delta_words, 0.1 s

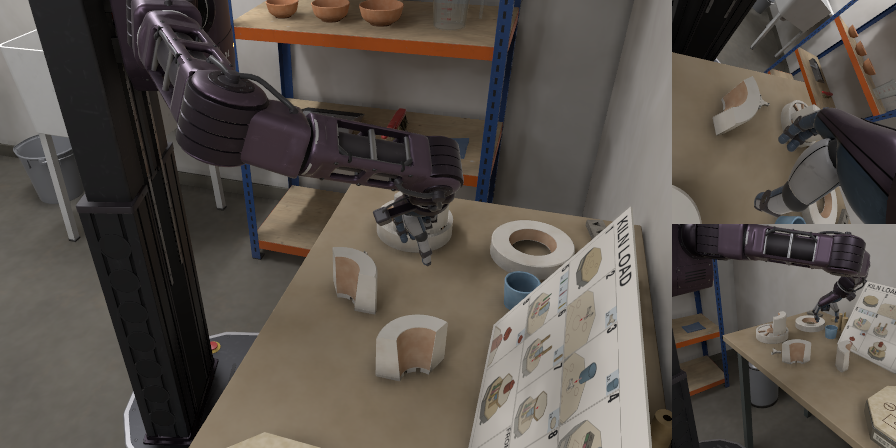R 110 545 746, 21 98 -2, -28 8 96, 57, tips 13 5 105, 20 74 105, 5 74 105, -8 33 56, -17 33 50. Base. Camera 712, -1 56 83, 100 2 0

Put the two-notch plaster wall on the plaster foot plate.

R left 10 down 16 near 56 tipnear 2 tipright 2 open 1t500500500i500500500m500500499r500500500l500500500 B500500500
